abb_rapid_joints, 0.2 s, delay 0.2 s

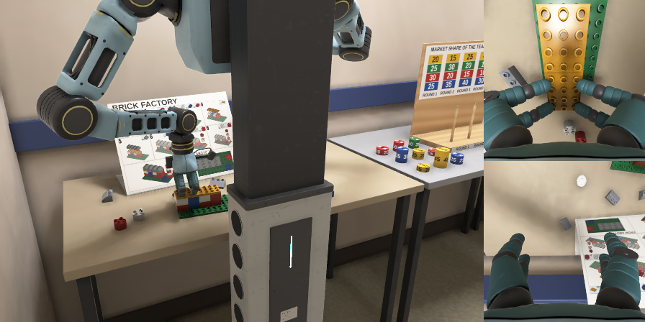R joints 42 54 -56 127 -115 100 153, 366 -187 256, 0 0 -100, 0 100 0, 112, tips 19 -66 131, 19 66 131, -19 66 131, -19 -66 131. L joints -7 42 -60 121 14 -80 58, 186 132 43, 0 -1 -100, -99 12 0, 29, tips 19 22 107, 19 -23 107, -19 -23 107, -19 22 107. Torso joints 812. Base. Camera -775 386 510, 86 -38 -35, -41 -91 -2
T_ROB_R: MoveAbsJ [42.1,53.5,-55.7,126.7,-115.3,99.7,152.6], vmax, fine, tool0;
T_ROB_R: g_MoveTo 111.7;
T_ROB_R: Set_thumb [18.6,-65.9,131.2];
T_ROB_R: Set_index [18.6,65.7,131.2];
T_ROB_R: Set_middle [-18.6,65.7,131.2];
T_ROB_R: Set_ring [-18.6,-65.7,131.2];
T_ROB_L: MoveAbsJ [-7.0,41.9,-60.0,121.0,13.6,-80.1,58.2], vmax, fine, tool0;
T_ROB_L: g_MoveTo 28.8;
T_ROB_L: Set_thumb [18.6,21.6,107.5];
T_ROB_L: Set_index [18.6,-23.4,107.4];
T_ROB_L: Set_middle [-18.6,-22.5,107.4];
T_ROB_L: Set_ring [-18.6,21.9,107.4];
Set_torso [812.2];
Set_base [0.0,0.0,0.0];

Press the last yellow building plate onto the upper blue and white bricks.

T_ROB_R: MoveAbsJ [42.1,53.6,-55.6,126.9,-115.2,99.8,152.7], vmax, fine, tool0;
T_ROB_L: MoveAbsJ [-6.7,42.1,-60.3,122.2,13.6,-81.6,58.8], vmax, fine, tool0;
T_ROB_L: g_MoveTo 35.3;
T_ROB_L: Set_thumb [18.6,26.6,111.1];
T_ROB_L: Set_index [18.6,-28.0,111.0];
T_ROB_L: Set_middle [-18.6,-26.9,111.2];
T_ROB_L: Set_ring [-18.6,26.9,111.2];
Set_base [0.0,-0.1,0.0];
